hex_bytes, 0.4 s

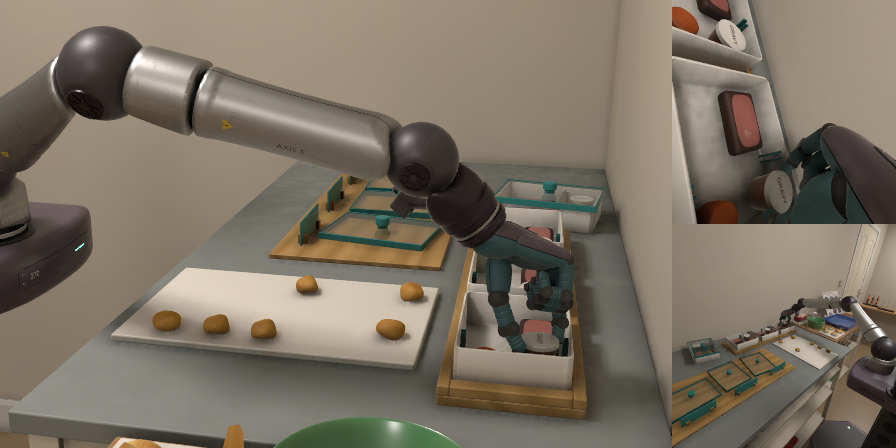R 219 406 900, 17 94 -30, 90 -3 44, 23, tips 14 20 124, 15 72 125, 7 44 65, -10 42 58, -22 40 53. Base. Camera 1322, 0 30 96, 100 0 0

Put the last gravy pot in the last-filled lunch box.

8247F186C800800800C897F77AE80C7F1854818800800800800800800800800800800800800
